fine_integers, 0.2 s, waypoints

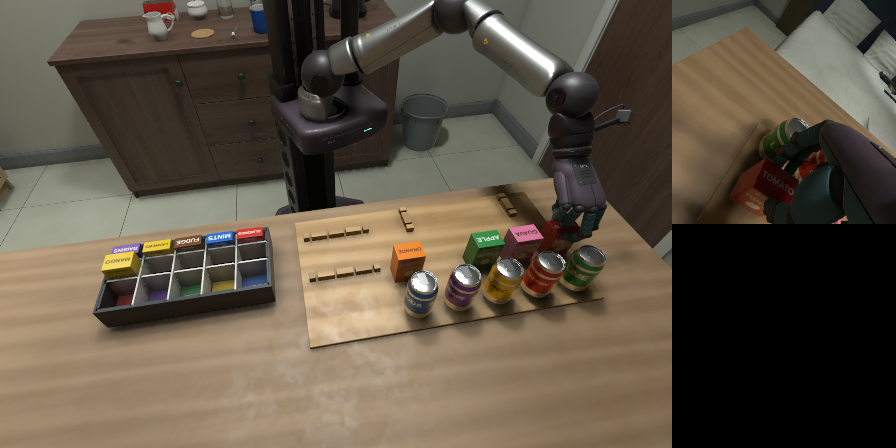R 706 182 93, 0 1 -100, 94 -33 0, 32, tips 15 22 124, 24 69 126, 6 69 125, -10 40 62, -21 40 56. Base. Camera 905 -419 623, -59 31 -74, 49 87 -3
70581,18223,9275,-25579,-18136,-42,3200,1514,2228,12433,2356,6922,12562,607,6935,12548,-968,4044,6193,-2077,3952,5569,0,0,0

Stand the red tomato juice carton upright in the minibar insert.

70045,16972,18257,-25652,-18143,-109,1771,1608,3209,12247,2254,6250,12434,601,6384,12409,-966,4047,5841,-2018,3978,5419,-9,-26,-1
